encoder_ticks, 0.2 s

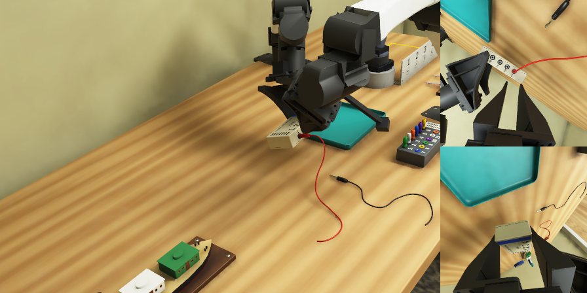R joints 48 37 70 40 93 40, 404 113 77, 40 38 -83, -20 93 32, 60. L joints 0 38 61 79 40 -58, 476 192 118, 1 -77 -64, 86 33 -38, 24. Camera 1193 852 629, -52 -70 -49, -77 63 -8
2594,2469,2846,2498,3102,2498,60,2049,2483,2747,2947,2501,1383,24

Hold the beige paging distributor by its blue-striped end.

2594,2468,2846,2498,3102,2498,50,2048,2456,2828,2887,2499,1393,24
